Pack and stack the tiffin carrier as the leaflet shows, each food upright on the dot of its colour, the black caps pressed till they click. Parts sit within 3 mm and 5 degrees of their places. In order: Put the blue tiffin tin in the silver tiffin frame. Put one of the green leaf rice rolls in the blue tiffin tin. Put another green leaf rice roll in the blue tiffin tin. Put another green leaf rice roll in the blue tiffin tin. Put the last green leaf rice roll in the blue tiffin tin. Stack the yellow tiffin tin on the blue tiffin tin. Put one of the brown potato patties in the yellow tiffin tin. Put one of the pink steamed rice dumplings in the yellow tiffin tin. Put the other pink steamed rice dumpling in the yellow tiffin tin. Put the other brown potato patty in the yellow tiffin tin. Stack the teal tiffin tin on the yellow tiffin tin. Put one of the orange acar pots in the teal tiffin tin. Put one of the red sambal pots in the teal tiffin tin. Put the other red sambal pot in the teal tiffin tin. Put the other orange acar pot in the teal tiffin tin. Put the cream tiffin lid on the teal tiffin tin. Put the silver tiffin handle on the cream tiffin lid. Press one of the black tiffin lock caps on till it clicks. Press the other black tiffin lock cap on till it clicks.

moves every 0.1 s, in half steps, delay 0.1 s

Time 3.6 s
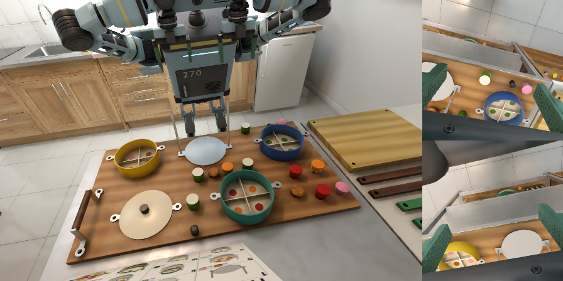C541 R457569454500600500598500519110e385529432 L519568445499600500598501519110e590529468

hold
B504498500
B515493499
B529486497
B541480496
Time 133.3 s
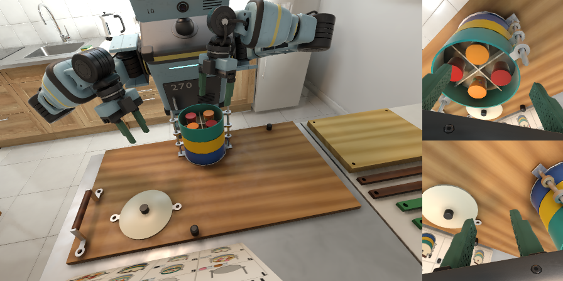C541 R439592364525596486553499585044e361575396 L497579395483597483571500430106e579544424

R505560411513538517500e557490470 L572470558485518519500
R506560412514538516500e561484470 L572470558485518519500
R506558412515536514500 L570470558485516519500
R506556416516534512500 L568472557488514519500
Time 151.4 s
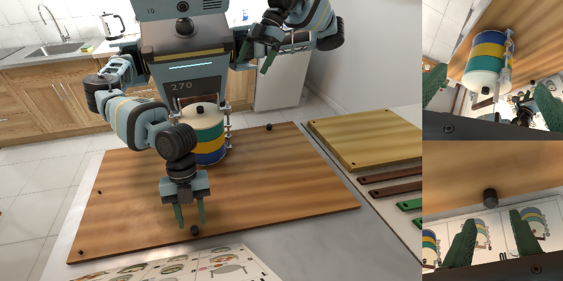C541 R479620312507591460598500518042e416563383 L527566420454584471555501416110e611557468

R503542499e506512502
R502526501e502510501
Re500506500
hold
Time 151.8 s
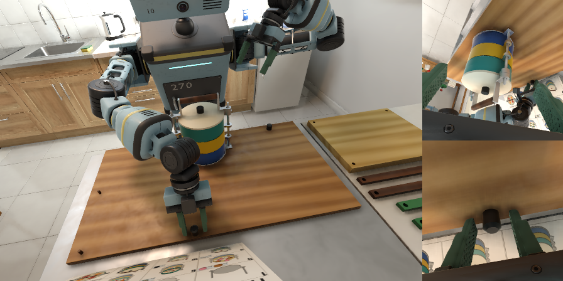C541 R479630312508591460598500518042e417566383 L527566420454584471555501416110e611557468

R500498500500500500460
R500500500500500500460
R500500500500500500460
hold
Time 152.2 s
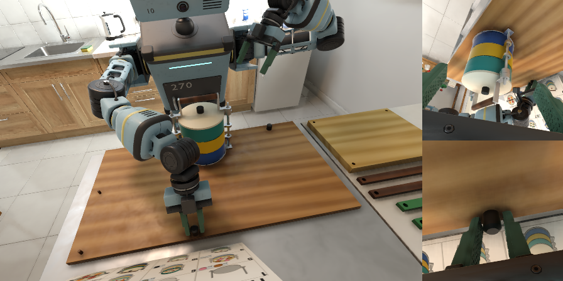C541 R479629312508591460598500518022e417566383 L527566420454584471555501416110e611557468

hold
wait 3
R500472504500498500500
R497442512500494500500
R492422531500484500500
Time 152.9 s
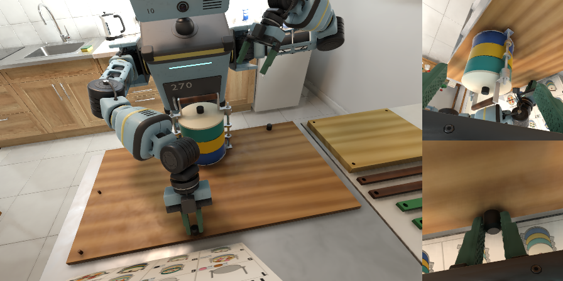C541 R479625313508591460598500519021e415563383 L527566419454584471555501416110e611557468

R490420550500474500500
R485424564500468500500
R482434576502466501500
R483440584502464501500
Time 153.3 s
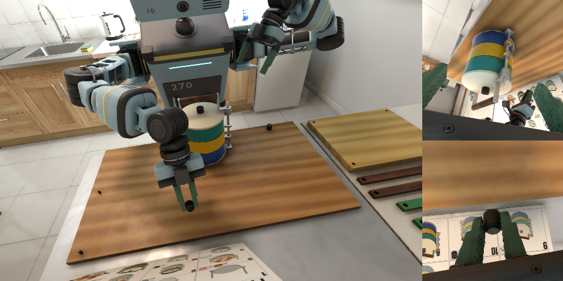C541 R477611322515591461594500535021e403555384 L527566420454584471555501416110e611557468

R483444586503464499500
R480446587503466499500
R479446589500464500500
R479446589500464500500e442474525
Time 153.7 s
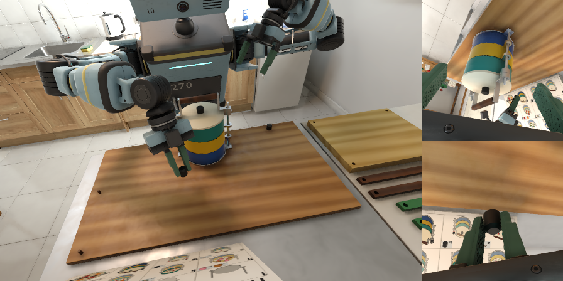C541 R472596343525591467580500561021e384547389 L527566420454584471555501416110e611557468

R480444587502464501500e451472526
R480442587502464501500
R480442587502464501500
R480442584503466499500
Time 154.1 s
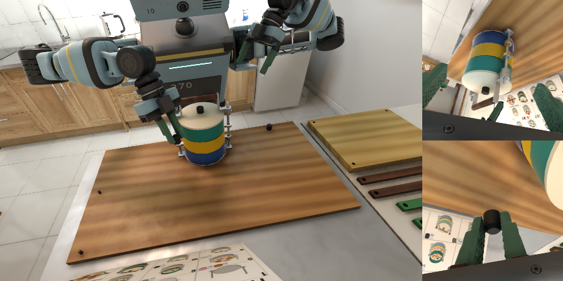C541 R468584362533591474561501580021e374542394 L527566420454584471555501416110e611557468

R480444584503466499500
R479448581502468501500e468482525
R480460577502472501500e473482523
R486486560500482500500
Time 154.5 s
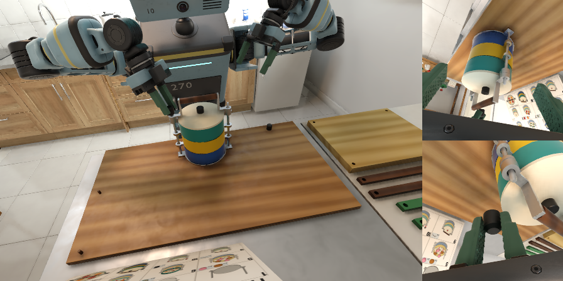C541 R463573380537591483540501592021e366538400 L527566420454584471555501416110e611557468

R491512537500492500500
R497516517503496499500
R500506504
hold
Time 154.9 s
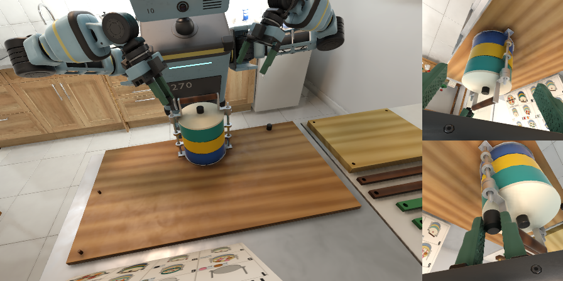C541 R461574387539591486534500594021e364539400 L527566419454584471555501416110e611557468

hold
R500512500
R501524498
R501526498
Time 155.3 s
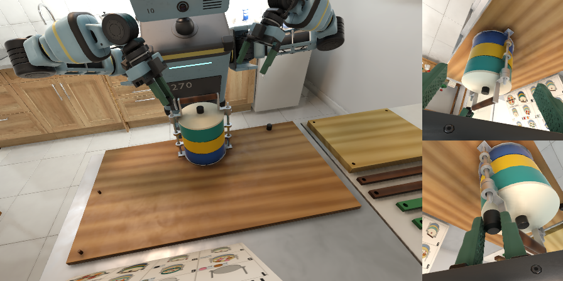C541 R461574387539591486534500594021e364540400 L527566420454584471555501416110e611557468

R500522500
R500518500
R500518500
R500520500
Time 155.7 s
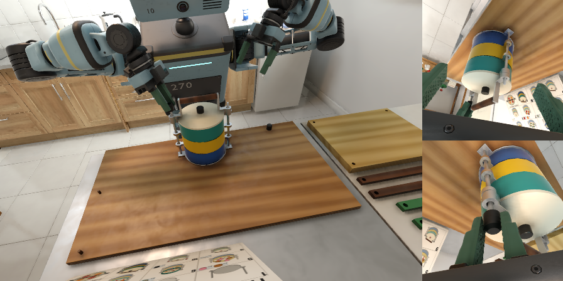C541 R461580387539591486534500594021e364543399 L527566420454584471555501416110e611557468

R500522500
R500522500
R500522500
R500524500
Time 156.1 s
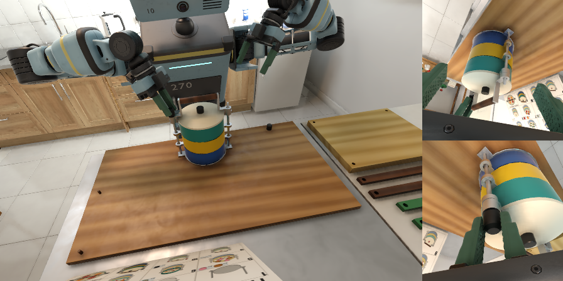C541 R461583387539591486534500594021e363544399 L527566420454584471555501416110e611557468

R500528500501500503500e501502498
R500530500
hold
hold
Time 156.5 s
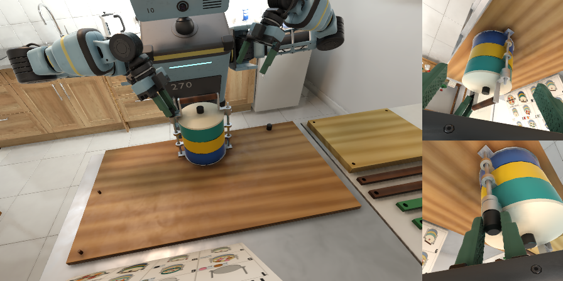C541 R461584387540590484534501594021e362544399 L526566420454584471555500416110e611557468

R500510500
R500498500
R500496500
hold
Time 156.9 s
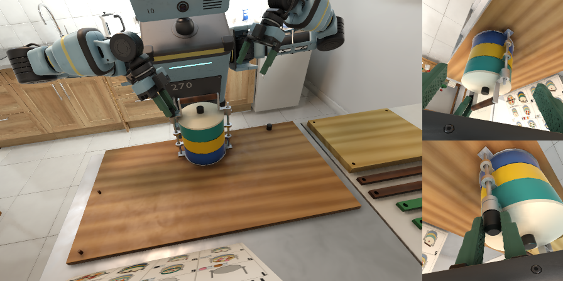C541 R461584387539591486534500594021e363544399 L527566419454584471555501416110e611557468

hold
hold
R500498500
R500500500500500500513
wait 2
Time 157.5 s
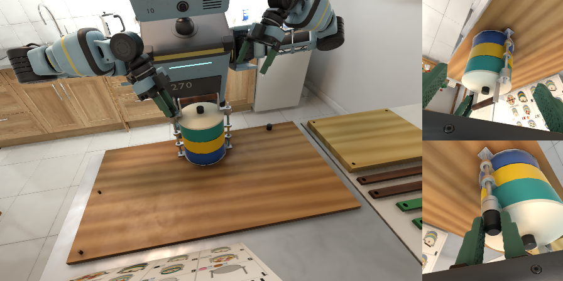C541 R461584387539591486534500594025e363544399 L526566420454584471555501416110e611557468

hold
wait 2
R500472500 L522522495502498497500
R493446503 L546544491505496492500
R471440515498492496500 L560566491511492483500
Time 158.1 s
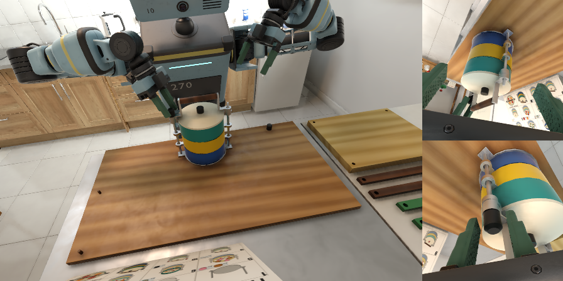C541 R461580387539591486534500594034e363542400 L530569419456585471555501417110e612559471

R448452526498486492540e440504542 L562576492515490476460
R443470526499486490540 L544564495513492480460
R454484523500488493540 L528546497510494485460
R464490520499490494540 L523538498509494489460
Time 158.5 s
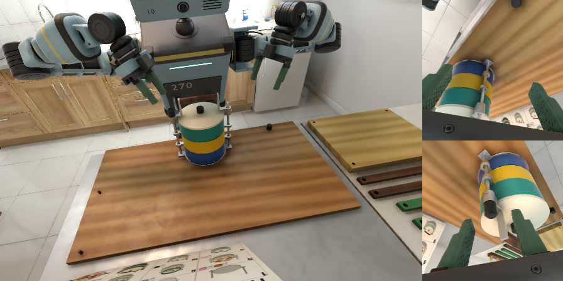C541 R452572391544589488526500596055e354543406 L540582418468592477560500420090e613563474

R467492519499490494540 L521538497508494491466
R467492519500490496500e472552506 L520538498506496490500
R465494518500492496500e491580485 L519546500509494486500
R464496515500492496500e496586481 L520558498512492484500
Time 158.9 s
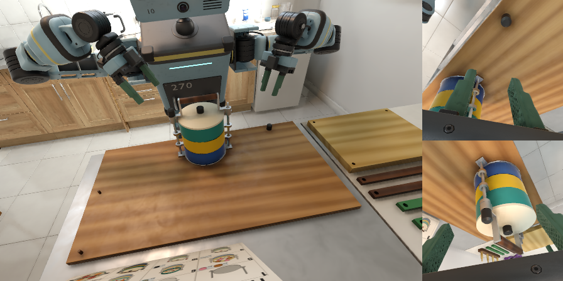C541 R444569396549587491518500598110e346555410 L545591417478596482563500423042e613565474

R463496517499492497500e502582485 L518564497514492485500e500508486
R475496513499494497500e504554490 L517574499516492482500
R490498505e505520496 L515588502518490478500
Re505506496 L511588502516492482500
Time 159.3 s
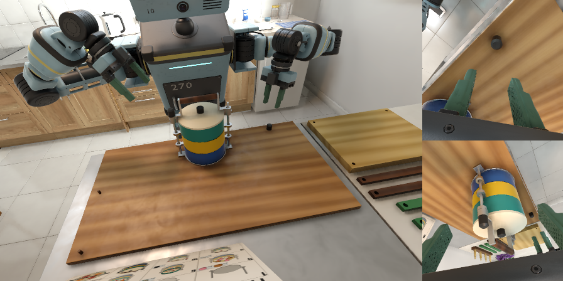C541 R437568399552585493514500599110e346567408 L549607417491599492568500427042e612568468

L506570502510494488500
L503542502505496492500
L499516502
L500502500500500500500
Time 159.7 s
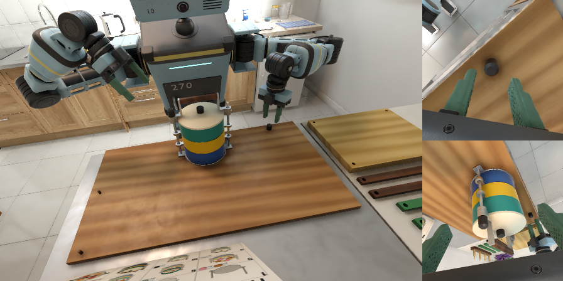C541 R437568399552585493513500599110e346567408 L550620418500600500571500430042e611571464

L500500500
hold
L498516499
L498538499
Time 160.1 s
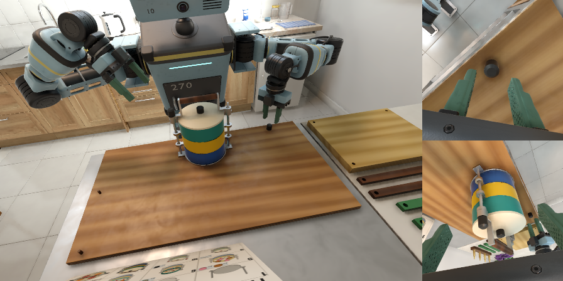C541 R437568399552585493513500599110e346567408 L550620418500600499571500430042e611572465

L499548502
L499544502
L500530500
hold
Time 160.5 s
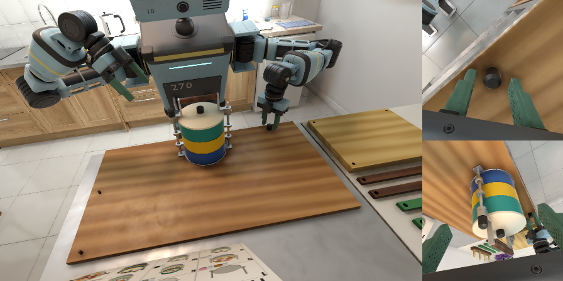C541 R437568399552585493513500599110e346567408 L550629418500600500571500429042e611574465

hold
L498498499500500500460
L500500500500500500460
L500500500500500500465
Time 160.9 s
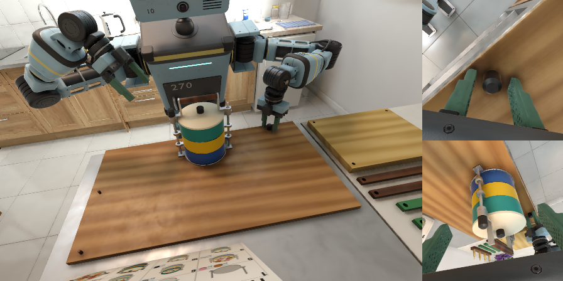C541 R437568399552585493513500599110e346567408 L550631418500600500571500429035e611575465

hold
hold
hold
L498470499
L495436497
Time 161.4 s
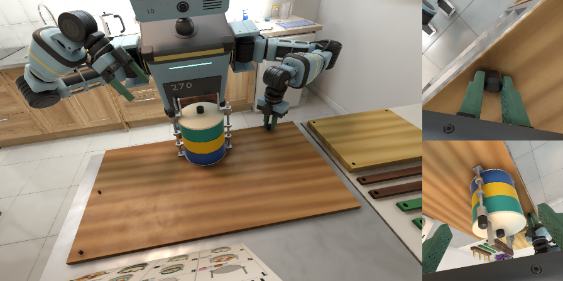C541 R437568399552585493513500599110e346567408 L550631418500600500571500429021e611575465

L484414492e494466475
L472406485
L460404477
L449410472
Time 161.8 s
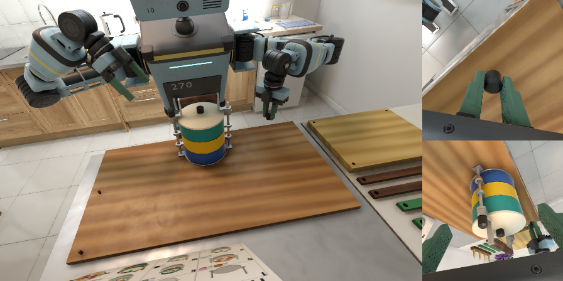C541 R437568399552585493513500599110e346567408 L546611415500600499571500430021e608567455

L442416468
L437422465e454452423
Re500498500 L434426463e447438431
L430428461500502500500e443430440
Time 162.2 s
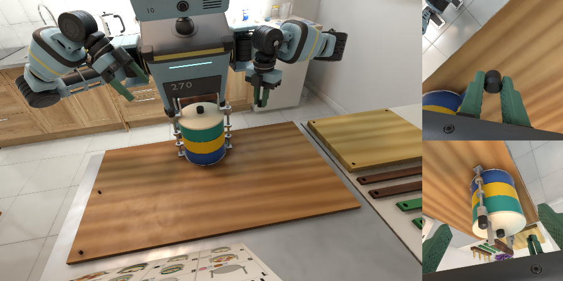C541 R437568399552585493513500599110e346567408 L533593408500600500571500430021e597556439

L428432461e437420450
L426434460e432428454
L429442459e431446456
L432452462e433446467
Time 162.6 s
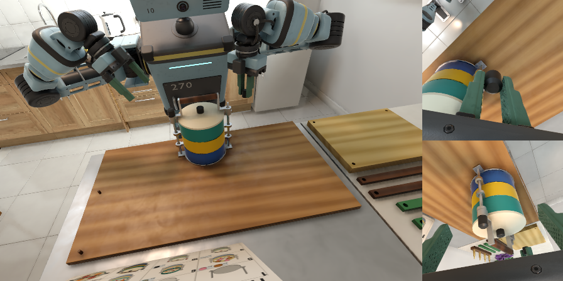C541 R437568399552585493513500599110e346567408 L517578399500600500570500429021e583541428

L445476470e449458480
L463502479e467484484
L483510489
hold
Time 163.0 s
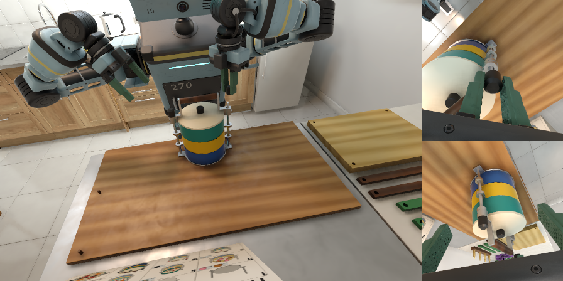C541 R437568399552585493513500599110e346566408 L507574393500600500570500429021e575536424

hold
hold
L498514499
L497526498
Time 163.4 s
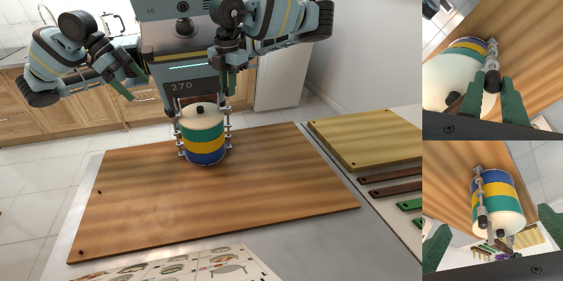C541 R437568399552585493513500599110e346566408 L507574393500600500570500429021e575536424

L498528499
L500522500
L500518500
L500518500
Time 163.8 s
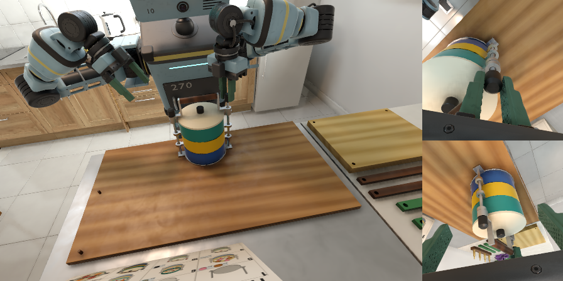C541 R437568399552585493513500599110e346566408 L506580393500600500570500429021e575539423

L500520500
L500522500
L500524500
L500522500
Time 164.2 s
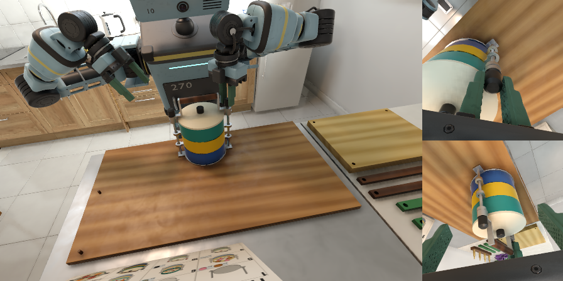C541 R437568399552585493513500599110e346566408 L506585393500600500570500429021e576542423

L500520500
L500526500
R501500498
hold
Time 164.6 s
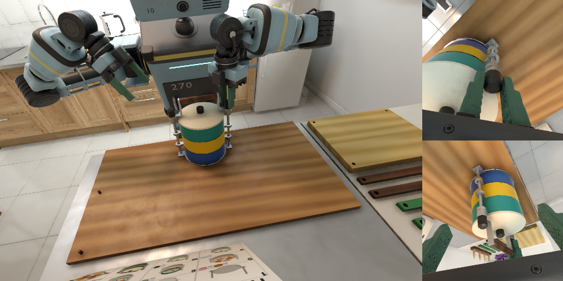C541 R437568399552585493513500599110e346566408 L506586392499600499570500429022e576542422

hold
L502508501
L502498501
L502496501
